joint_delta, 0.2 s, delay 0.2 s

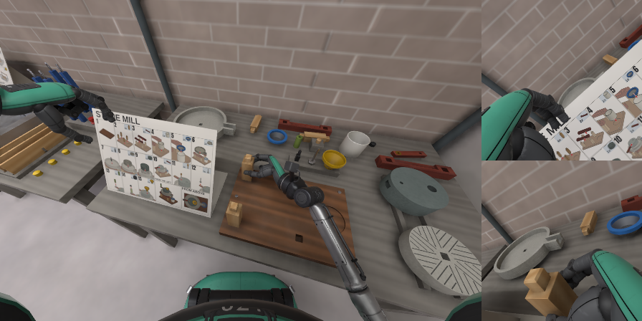R joints -2 12 -14 115 38 -35 45, 488 -29 100, 24 88 -41, 96 -27 -1, 30, tips 14 24 124, 22 68 125, 6 68 125, -10 42 56, -22 41 51. L joints -12 65 42 128 84 -67 -2, 445 336 311, 23 -11 -97, -88 41 -26, 50, tips 15 -14 124, 24 -79 126, 6 -79 126, -10 -40 66, -21 -39 59. Torso joints 225. Base. Head 0 42. Camera 146 0 550, 64 0 -77, 0 -100 0

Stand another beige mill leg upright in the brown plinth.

R500505495484511517490485t504541482i498478492m499481492r500501500l500500500 L500500499500500500500501t500500500m500500500r500500500l500500500 B500500500 E501500
